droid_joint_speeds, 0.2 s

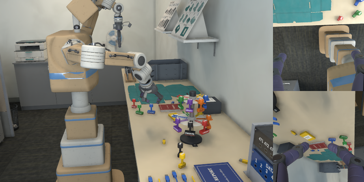R joints 110 72 -117 111 -44 16 -19, 408 -302 183, 27 54 -79, -89 45 0, 37, tips 0 -27 146, 0 26 147. L joints 164 33 -117 120 -76 59 -100, 266 248 413, 0 0 -100, 0 -100 0, 126, tips 0 75 146, 0 -74 147. Torso joints 490. Base. Camera 218 -1570 635, 8 95 -29, 100 -9 -3

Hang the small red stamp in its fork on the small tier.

[-0.06, -0.44, -0.21, 0.47, 0.41, -0.57, 0.52, 0.71, 0.000, 0.000, 0.000, 0.000, 0.000, 0.000, 0.00, 0.00, 0.00, 0.00, 0.00, 0.01, 0.00, 0.00, 0.000, 0.000, 0.000, 0.000, 0.000, 0.000, -0.002, 0.000, 0.000, 0.00]
